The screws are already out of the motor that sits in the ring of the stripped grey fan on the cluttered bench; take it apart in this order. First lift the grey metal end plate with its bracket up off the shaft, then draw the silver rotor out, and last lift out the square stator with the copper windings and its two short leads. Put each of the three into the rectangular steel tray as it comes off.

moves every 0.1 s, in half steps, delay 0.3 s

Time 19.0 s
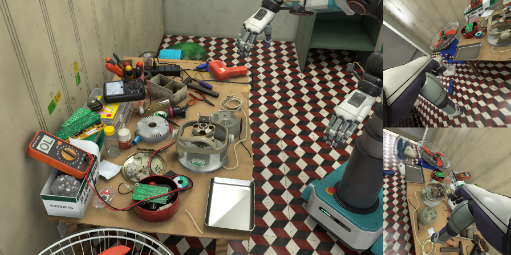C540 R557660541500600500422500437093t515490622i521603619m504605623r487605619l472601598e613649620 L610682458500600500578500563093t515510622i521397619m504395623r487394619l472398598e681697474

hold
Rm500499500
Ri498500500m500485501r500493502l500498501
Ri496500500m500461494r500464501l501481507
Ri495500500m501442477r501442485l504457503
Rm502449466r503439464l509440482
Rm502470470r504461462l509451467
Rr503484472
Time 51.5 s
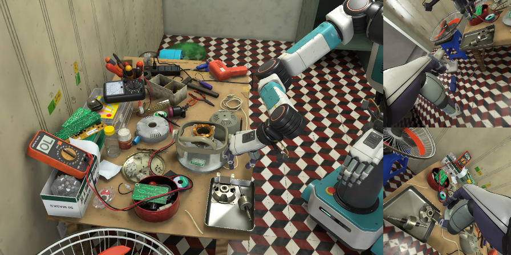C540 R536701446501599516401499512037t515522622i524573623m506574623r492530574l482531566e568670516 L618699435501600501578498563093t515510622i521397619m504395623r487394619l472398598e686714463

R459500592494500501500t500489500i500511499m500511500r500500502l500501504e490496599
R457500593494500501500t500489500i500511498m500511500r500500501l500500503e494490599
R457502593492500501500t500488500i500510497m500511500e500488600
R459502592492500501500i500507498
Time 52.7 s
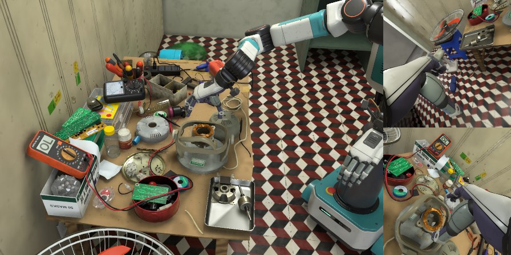C540 R511698499500600500401500512093t515493622i524601620m506603623r492531578l482532570e565666573 L618699435501600501578498563093t515510622i521397619m504395623r487394619l472398598e686714463

R500502500
R500522500
R500546502
R500562502
R500568500e510516503
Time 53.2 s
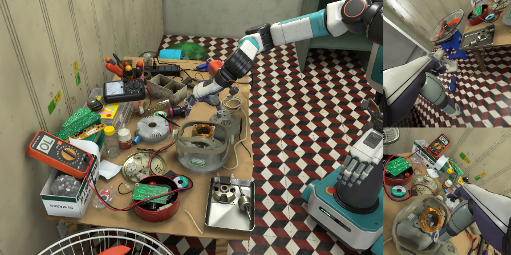C540 R511698500500600500401500512093t515493622i524601620m506603623r492531578l482532570e566666573 L618699435501600501578498563093t515510622i521397619m504395623r487394619l472398598e686714463

R500558500
R500544502
R500532500
R500524500
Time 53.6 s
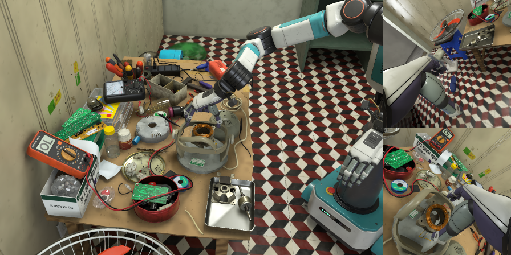C540 R511711500500600500401500512093t515493622i524601620m506603623r492531578l482532570e568669574 L618699435501600501578498563093t515510622i521397619m504395623r487394619l472398598e686714463

R502512500
R502504500
hold
hold
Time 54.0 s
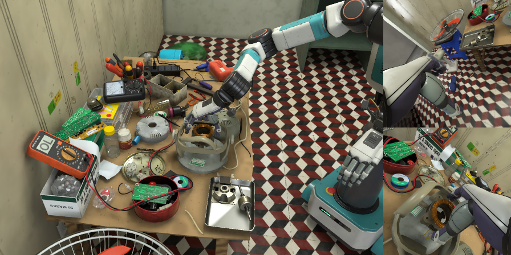C540 R510719500500600500401500512093t515493622i524601620m506603623r492531578l482532570e569672574 L618699435501600501578498563093t515510622i521397619m504395623r487394619l472398598e686714463

Rt500502500i500501500m500498500
Rt500505500i500498501m500495500
Rt500505500m500495500
Rt500505500i500496501m500495500
Rt500505500i500496501m500495500
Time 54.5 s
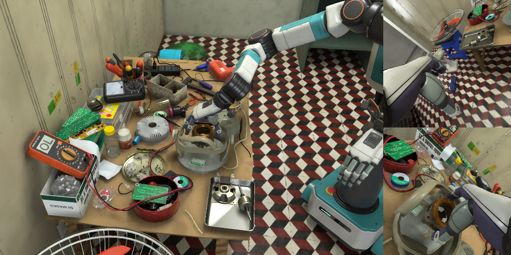C540 R511720500500600500401500512093t515494622i524602620m506602623r492531578l482532570e569672573 L618699435501600501578498563093t515510622i521397619m504395623r487394619l472398598e686714463

Rt499500500m500495500
Rt500499500i500499500m500495500
Ri500499500m500495500
Ri500496501m500495500
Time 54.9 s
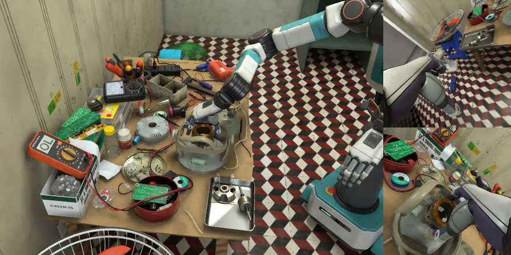C540 R511720500500600500401500512083t515498622i524597621m506595623r492531578l482532570e569672573 L618699435501600501578498563093t515510622i521397619m504395623r487394619l472398598e686714463

Ri500493502m500495500
Ri500490502m501500500
Ri500490501m500501500
Rt500511501i499493501m500495500r500500499
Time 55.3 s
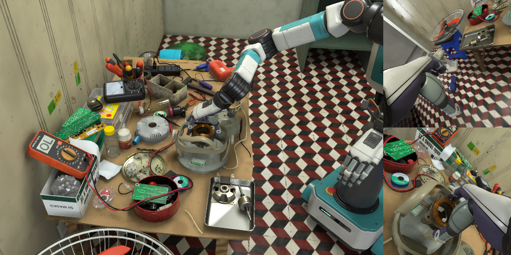C540 R511720500500600500401500512080t515497622i524594622m506590623r492531578l482532570e569672574 L618699435501600501578498563093t515510622i521397619m504395623r487394619l472398598e686714463

Rt501534498i499484501m499484498r500499496l501500497
Rt503554490i498474499m499474495l501499496
Rt505558486i498470498m499473493r500499496l502499496
R500498500i497469497m500472493r500499496l501499496
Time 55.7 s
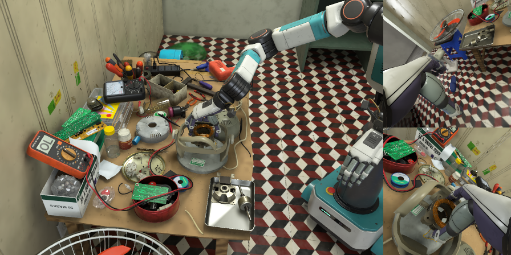C540 R511720500500600500401500512076t515497622i524589623m506588623r492531578l482532570e569672573 L618699435501600501578498563093t515510622i521397619m504395623r487394619l472398598e686714463

R500492500r500499496l501500496
R498484500r500499496l501499496
R498480500498500500500t505557485r500499496l501500496
R500480500r500499496l501500496
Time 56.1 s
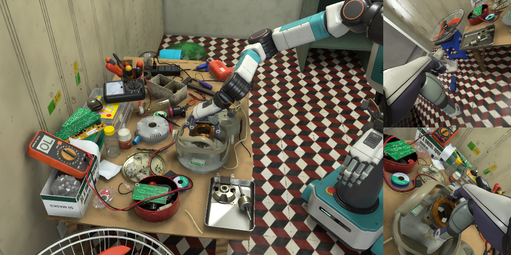C540 R511719500500600500401500512073t515500623i524588623m506587623r492530574l483531564e569672573 L618699435501600501578498563093t515510622i521397619m504395623r487394619l472398598e686714463

R500478500
R500474500r500499496l500500498
R502474500
R502476500m499472493r500500496l500500499
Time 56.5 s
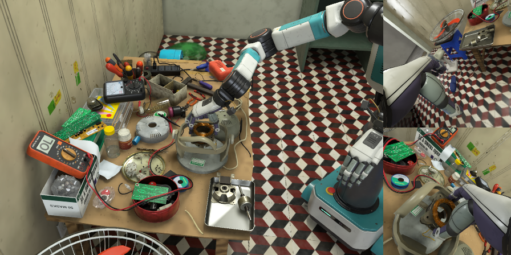C540 R511718500500600500401500512073t516500623i524588623m506587623r492529569l484531559e569671574 L618699435501600501578498563093t515510622i521397619m504395623r487394619l472398598e686714463

R500476500
R502478500
R502480500
R502480500
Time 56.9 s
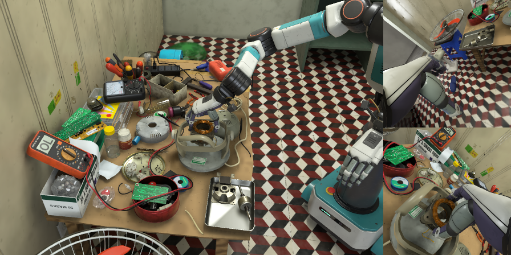C540 R510714500499600500401499512073t516500623i524588623m506587623r492528566l483531557e569670574 L618699435501600501578498563093t515510622i521397619m504395623r487394619l472398598e686714463

hold
R502488500
hold
Rt502556484r500501498
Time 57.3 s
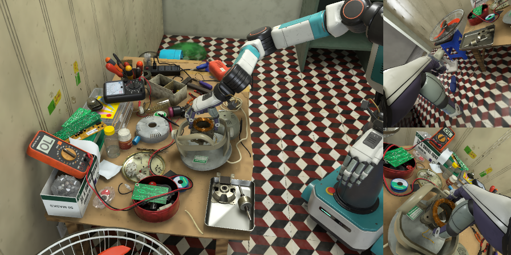C540 R510712500499600500401500512073t516500623i523588623m505587623r492528565l483531557e568670574 L618699435501600501578498563093t515510622i521397619m504395623r487394619l472398598e686714463

hold
hold
hold
hold
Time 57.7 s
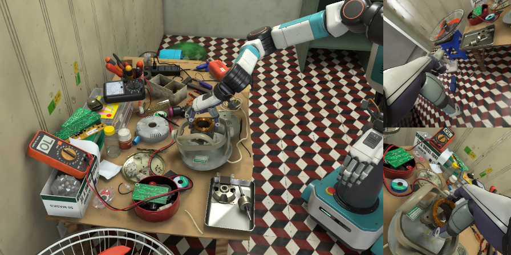C540 R510711500499600500401500512073t516500623i523588623m505587623r492528565l483531557e568670574 L618699435501600501578498563093t515510622i521397619m504395623r487394619l472398598e686714463

hold
hold
hold
hold
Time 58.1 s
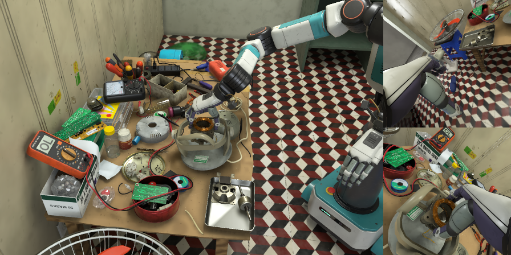C540 R510711500499600500401500512072t515500623i523588623m505587623r492529565l483531557e568670574 L618699435501600501578498563093t515510622i521397619m504395623r487394619l472398598e686714463

hold
hold
hold
hold
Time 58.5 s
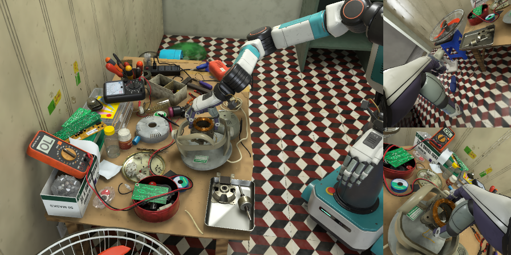C540 R510711500500600500401500512072t515500623i523588623m505587623r492529565l483531557e568670574 L618699435501600501578498563093t515510622i521397619m504395623r487394619l472398598e686714463

hold
hold
hold
hold
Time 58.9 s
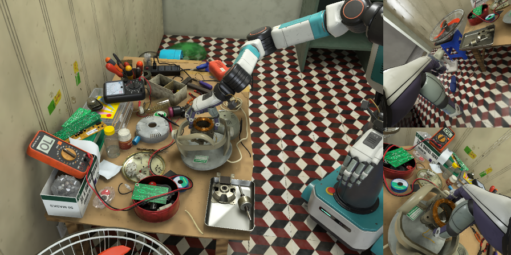C540 R510711500500600500401500512072t515500623i523588623m505587623r492529565l483531557e568670574 L618699435501600501578498563093t515510622i521397619m504395623r487394619l472398598e686714463

hold
hold
hold
Rt501556484r499500498
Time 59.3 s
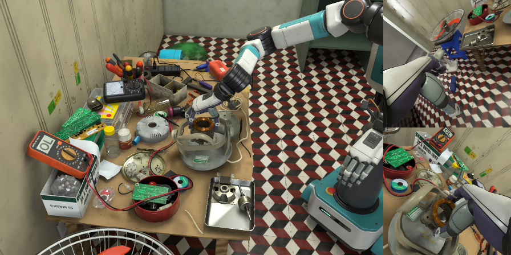C540 R510711500500600500401500512072t515500623i523588623m505587623r492529565l483531557e568670574 L618699435501600501578498563093t515510622i521397619m504395623r487394619l472398598e686714463

hold
hold
hold
hold
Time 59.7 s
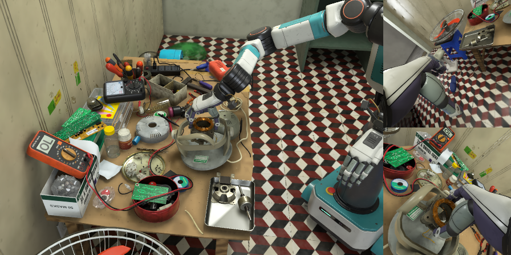C540 R510711500500600500401500512072t514500623i523588623m505587623r492529565l483531557e568670574 L618699435501600501578498563093t515510622i521397619m504395623r487394619l472398598e686714463

hold
Rt505555484i498469497
hold
hold
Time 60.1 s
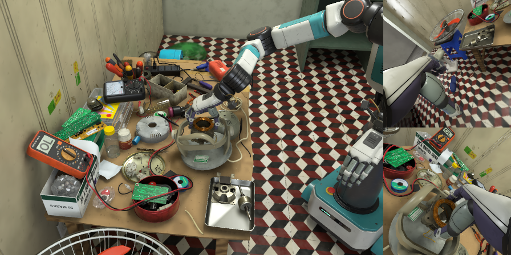C540 R510711500500600500401500512072t513500623i523588623m505587623r492529565l483531557e568670574 L618699435501600501578498563093t515510622i521397619m504395623r487394619l472398598e686714463

hold
hold
hold
hold
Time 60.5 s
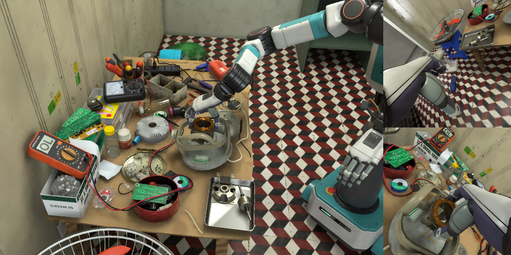C540 R510711500500600500401500512072t513500623i524588623m506587623r492529565l483531557e568670574 L618699435501600501578498563093t515510622i521397619m504395623r487394619l472398598e686714463

hold
hold
hold
Rt506555484
hold
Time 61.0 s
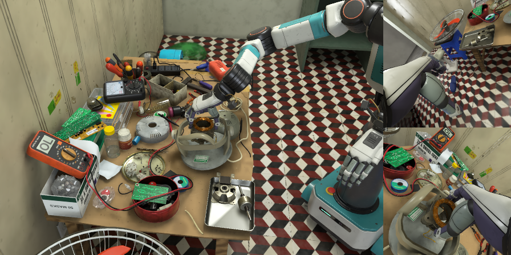C540 R510711500500600500401500512072t513500623i524588623m506587623r492529565l483531557e568670574 L618699435501600501578498563093t515510622i521397619m504395623r487394619l472398598e686714463

hold
hold
hold
hold
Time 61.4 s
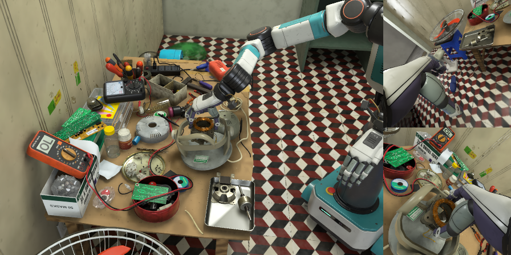C540 R510711500500600500401500512072t515500623i524588623m506587623r492529565l483531557e568670574 L618699435501600501578498563093t515510622i521397619m504395623r487394619l472398598e686714463

hold
R506496501500500504500
R512500501501500508500
R516502502501500508500
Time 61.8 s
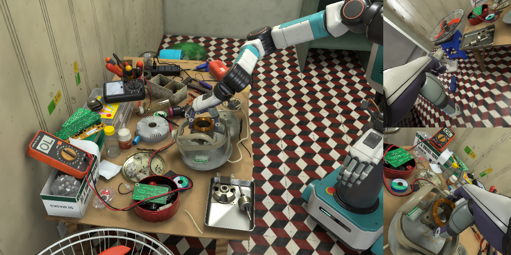C540 R510711500500600500401500512072t515500623i524588623m506587623r492529565l483531557e568669574 L618699435501600501578498563093t515510622i521397619m504395623r487394619l472398598e686714463

R516500502501500510500
R514498501501500508500
R512498501501500506500
R512498501501500506500
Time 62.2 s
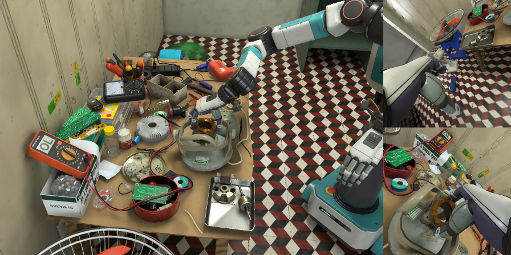C540 R513713500493600500401493511072t515500623i524588623m506587623r492529565l483531557e569670575 L618699435501600501578498563093t515510622i521397619m504395623r487394619l472398598e686714463

R512498501501500506500
R512498501501500506500
R510498501501500506500
R500496502
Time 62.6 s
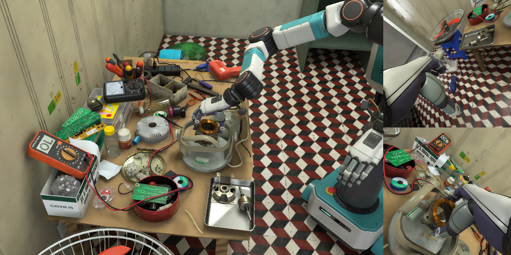C540 R515714500487599501402487511072t515500623i524588623m506587623r492529565l483531557e571672577 L618699435501600501578498563093t515510622i521397619m504395623r487394619l472398598e686714463

R492492501500500502500
R488490499
R488494499
R486494501
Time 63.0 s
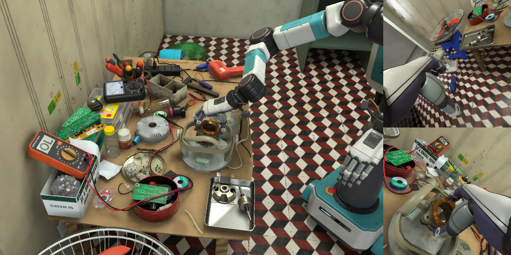C540 R515715501483598502402483511072t515500623i524588623m506587623r492529565l483531557e571673577 L618699435501600501578498563093t515510622i521397619m504395623r487394619l472398598e686714463

R486494501
R486496499t503554485i497468497m501472494
R488494499
R492488499
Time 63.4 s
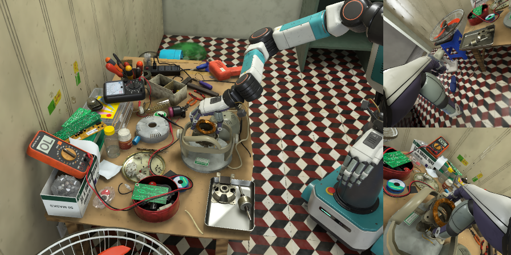C540 R512714501482598502402482511072t515500623i524588623m506587623r492529565l483531557e571672576 L618699435501600501578498563093t515510622i521397619m504395623r487394619l472398598e686714463

R494482501
R496480500
R498480500
R500480500
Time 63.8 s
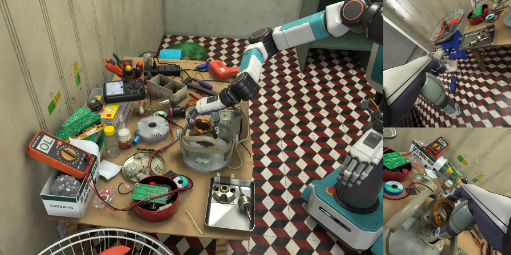C540 R509713500483598502402483511073t515500623i524588623m507587623r492529565l483531557e570672575 L618699435501600501578498563093t515510622i521397619m504395623r487394619l472398598e686714463

R500482500e494490501
R500488500e496490500
Re498496500
hold
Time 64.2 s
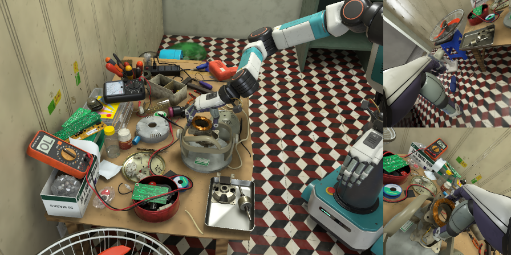C540 R509710500483598502402482511073t515500623i524588623m507587623r492529565l483531557e570671575 L618699435501600501578498563093t515510622i521397619m504395623r487394619l472398598e686714463

hold
hold
hold
hold
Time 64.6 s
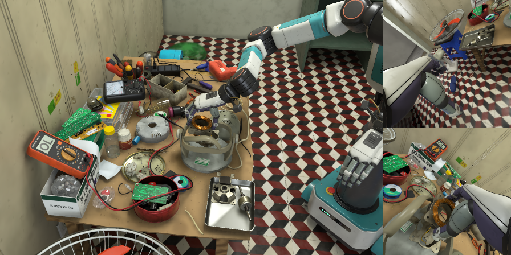C540 R509710500483598502402483511073t515500623i524588623m507587623r492529565l483531557e569670575 L618699435501600501578498563093t515510622i521397619m504395623r487394619l472398598e686714463

R500484500500502496500
R500472498497502492500
R500466498497500490500
R500468500499500488500
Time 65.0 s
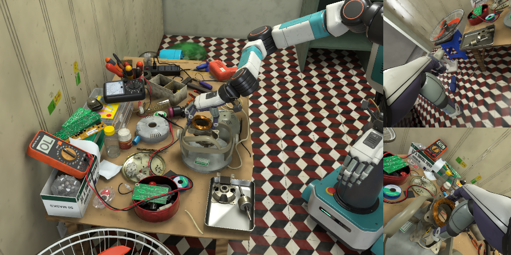C540 R509709500483599502402483511073t515500623i524588623m507587623r492529565l483531557e569670575 L618699435501600501578498563093t515510622i521397619m504395623r487394619l472398598e686714463

R498468498499500488500
R500470498499500488500
R500468498499502490500
R500468500499502490500
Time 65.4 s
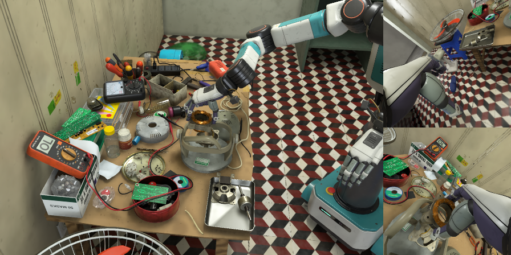C540 R509703500491600501401491512073t515500623i524588623m507587623r492529565l483531557e567668574 L618699435501600501578498563093t515510622i521397619m504395623r487394619l472398598e686714463

R500468498499500492500
R500466498
R500464498t505554485m499472494
R502466498
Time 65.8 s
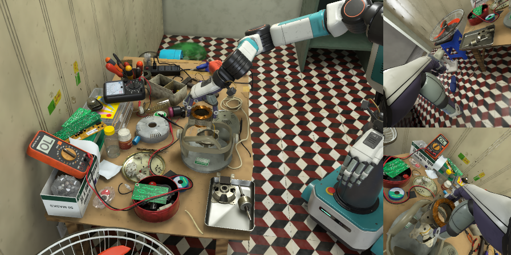C540 R509697500499600500401499513073t515500623i524588623m507588623r492529565l483531557e565666572 L618699435501600501578498563093t515510622i521397619m504395623r487394619l472398598e686714463

R502466498
R502466498
R500466498e492484497
R500470498
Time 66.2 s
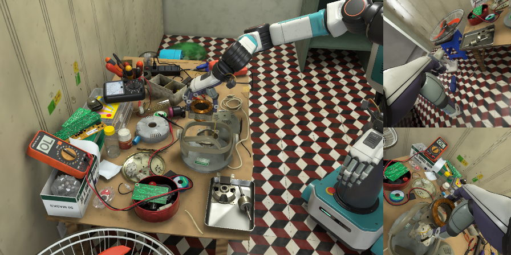C540 R509691499500600500401500513073t516500623i524588623m507587623r492529565l483531557e564664571 L618699435501600501578498563093t515510622i521397619m504395623r487394619l472398598e686714463

R500480500
hold
hold
hold
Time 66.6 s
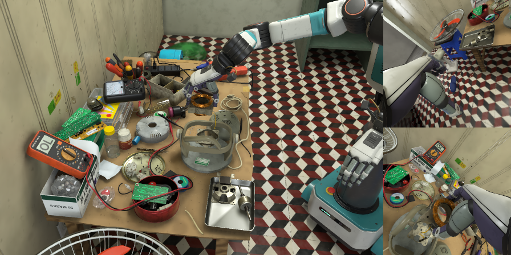C540 R508685499500600500401500513073t516500623i524588623m507587623r492529565l483531557e562661570 L618699435501600501578498563093t515510622i521397619m504395623r487394619l472398598e686714463

hold
R502496500
hold
hold
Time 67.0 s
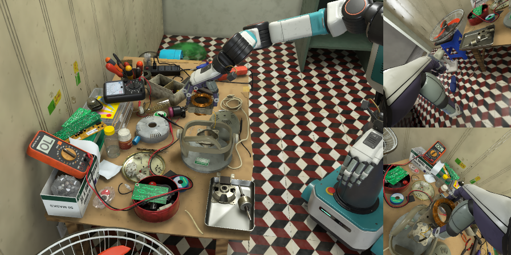C540 R508684499500600500401500513073t516500623i524588623m507587623r492529565l483531557e562661570 L618699435501600501578498563093t515510622i521397619m504395623r487394619l472398598e686714463

hold
hold
hold
R502492500
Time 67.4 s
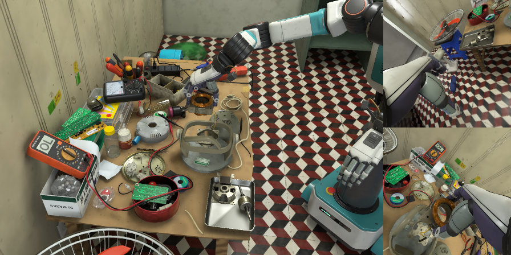C540 R509684499500600500401500513073t516500623i524588623m507587623r492529565l483531557e562661570 L618699435501600501578498563093t515510622i521397619m504395623r487394619l472398598e686714463

R504470498
R505446491
R513430471
R521430448t503554485
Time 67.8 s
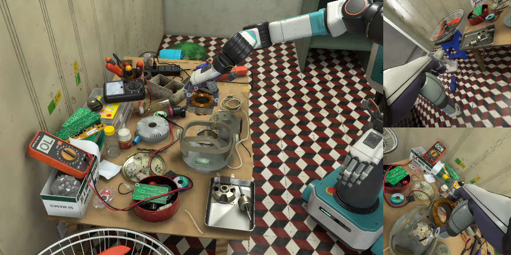C540 R509684499500600500401500513073t516500623i524588623m507587623r492529565l483531557e562661570 L618699435501600501578498563093t515510622i521397619m504395623r487394619l472398598e686714463

R525454423
R527484405
R528500399e493502408
R530506399e499500412
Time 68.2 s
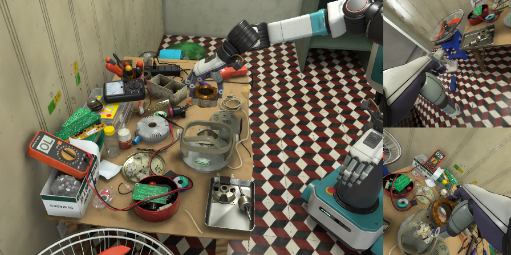C540 R512670490500600500401500513073t516500623i524588623m507587623r492529565l483531557e559658561 L618699435501600501578498563093t515510622i521397619m504395623r487394619l472398598e686714463

R529514401498500500500e506504415
R527526403e512508418
R525538407e517512424
R526546413e521514430
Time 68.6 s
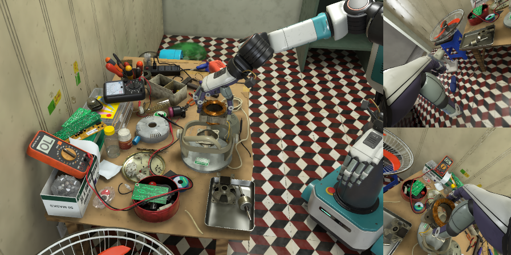C540 R517671471500600500401500513073t516500623i524588623m507587623r492529565l483531557e557658541 L618699435501600501578498563093t515510622i521397619m504395623r487394619l472398598e686714463

R524560421e526520439
R521568426e529522445
R519568432e529520447
R518560438e528516453
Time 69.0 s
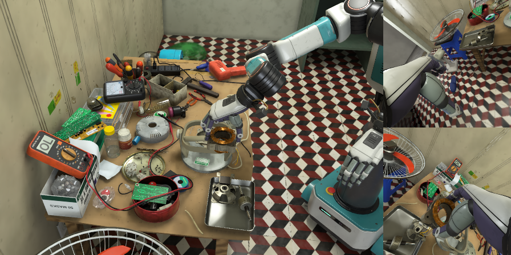C540 R523682448500600500401500513073t516500623i524588623m507587623r492529565l483531557e561661523 L618699435501600501578498563093t515510622i521397619m504395623r487394619l472398598e686714463

R514546454e523510464
R509530471
R505512487
Rt502554485i497467497
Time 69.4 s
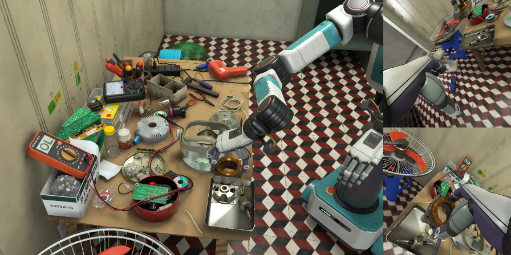C540 R527697433500600500401500513073t516500623i524588623m507587623r492529565l483531557e567665511 L618699435501600501578498563093t515510622i521397619m504395623r487394619l472398598e686714463

hold
hold
hold
hold
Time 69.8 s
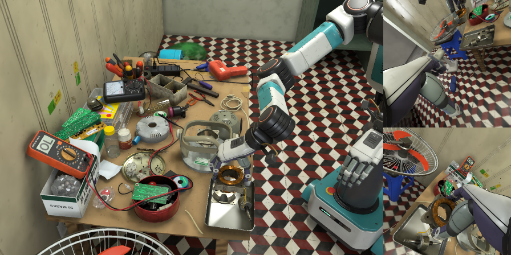C540 R528700430500600500401500513073t515500623i524588623m507587623r492529565l483531557e569666508 L618699435501600501578498563093t515510622i521397619m504395623r487394619l472398598e686714463

hold
hold
hold
hold
